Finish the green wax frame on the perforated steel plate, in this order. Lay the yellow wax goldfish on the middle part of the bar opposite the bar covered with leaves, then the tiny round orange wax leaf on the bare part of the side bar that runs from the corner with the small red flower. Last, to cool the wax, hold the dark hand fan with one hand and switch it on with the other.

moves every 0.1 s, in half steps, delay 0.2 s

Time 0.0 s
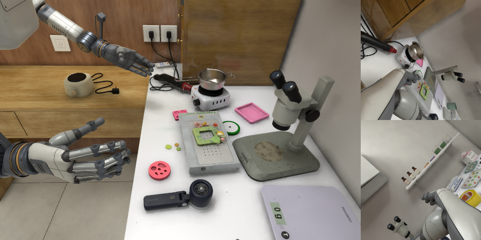C540 R468573326582493558556483419096t515488623i521606624m504606625r487607622l472604602e386535287 L465586428556502417425459448096t515512623i521394624m504394625r487393622l472396602e365538463

hold
Lt507496501i500497499m500499500
Lt537474501i501491496m500491499r500496499
Lt558443487i503475486m500478495r499487495l497496497
Lt550418467i505470479m500461483r497472485l494491493
Lt510412453i505473478m500465479r496470480l490484486
Lt485439464i503484485r496479484l491484485
Li501494494m501491491l494492492
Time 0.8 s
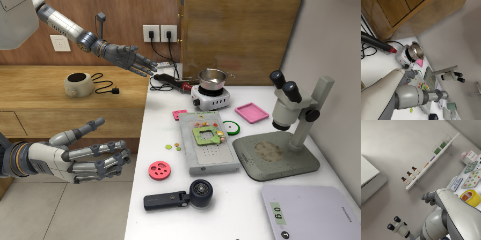C540 R468573326582493558556483419096t515488623i521606624m504606625r487607622l472604602e386535287 L465586428556502417425459448074t575460612i524373613m504369620r486378616l470393601e365538463

Lt487491496i501497497m501499499r499498498
Lt494503506i501509508m500523517r501512510l499501501
Lt491511513i502515513m500581519r504560521l503526513
Lt484517516i502527518m501607480r507598491l512566505
Lt478515511i501521513m501581443r506586449l516577471
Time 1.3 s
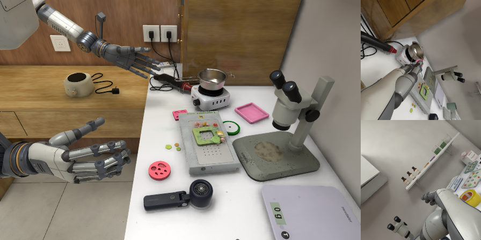C540 R468573326582493558556483419096t515488623i521606624m504606625r487607622l472604602e386535287 L465586428556502417425459448028t558400578i527361602m505353608r483360603l461382592e365538463

Lt482510506i500514507m501532445r504542439l511550450
Lt491507502i500506503r501506464
Lt497503500m500499492
Lt500503501l501499496
R500506500 L500506500t500502501
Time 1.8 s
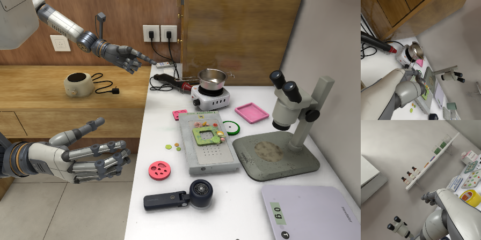C540 R468573326582493558556483419096t515488623i521606624m504606625r487607622l472604602e386535287 L465586428556502417425459448000t533419594i529389621m505460567r490463561l478463559e365538463

R500520500e500518500 L500520500t500502500e500518500
R500536500e500536500 L500536500e500536500
R500546500e500546500 L500546500e500546500
R500544500e500544500 L500544500e500544500
R500538500e499540498 L500538500e498540501
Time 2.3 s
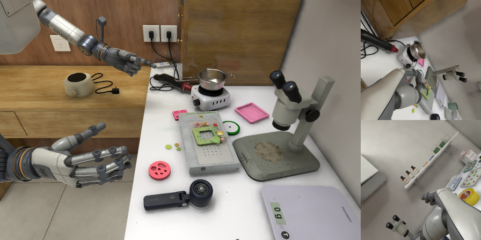C540 R468578326582493558556483419096t515488623i521606624m504606625r487607622l472604602e386539287 L465590428556502417425459448000t533422594i529390622m505460564r490462559l478462555e366543463

R500524500e499526496 L500522500e496528501
Le499510503
hold
hold
L500502500
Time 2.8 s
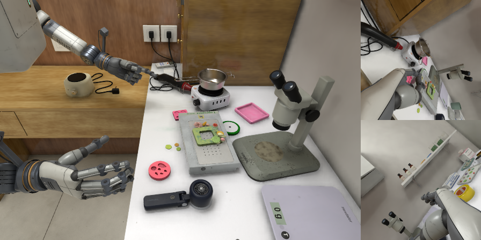C540 R468586326582493558556483419096t515488623i521606624m504606625r487607622l472604602e386548287 L465598428556502417425459448000t533422594i529390622m505460564r490462559l478462555e365551463

hold
L503502497504502499500
L511504490513506495500
L517506483523512494500
L521508482530514494500
L523508481531516491500
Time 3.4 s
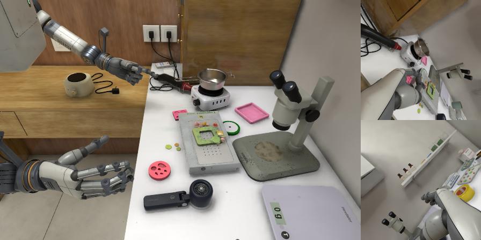C540 R468586326582493558556483419096t515488623i521606624m504606625r487607622l472604602e386548287 L466599427555505416424462448000t533422594i529390622m505460564r490462559l478462555e366552463

L525508481531516491500
L526510482531516491500
L524510483531516491500
L524510485531516493500
L524510485531516493500
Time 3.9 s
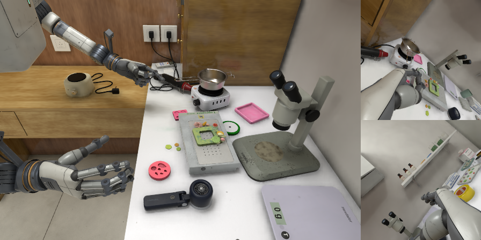C540 R468586326582493558556483419096t515488623i521606624m504606625r487607622l472604602e386548287 L472602422543525413414483452000t533422594i529390622m505460564r490462559l478462555e374554466

L525512487531516491500
L523512488531516491500
L524512489533516491500
L526510491533516491500
L526512491531516491500
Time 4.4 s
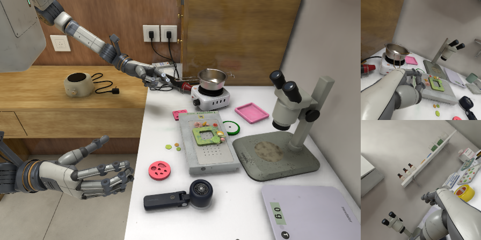C540 R468586326582493558556483419096t515488623i521606624m504606625r487607622l472604602e386548287 L478606418533547418407502464000t533422594i529390622m505460564r490462559l478462555e384555470

L525512493531516493500
L526512495531516493500
L528510496531516491500
L528510494531516491500
L528510496533516491500
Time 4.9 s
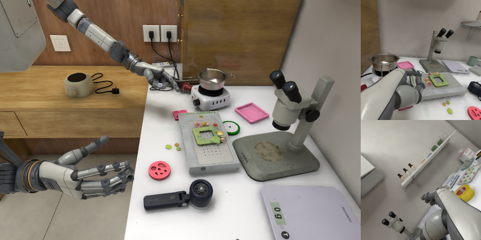C540 R468586326582493558556483419096t515488623i521606624m504606625r487607622l472604602e386548287 L485610416526568431403518482000t533422594i529390622m505460564r490462559l478462555e396553474

L529510498531516491500
L528510501531516491500
L528510501531516491500
L530508500531514491500
L532508501531516491500
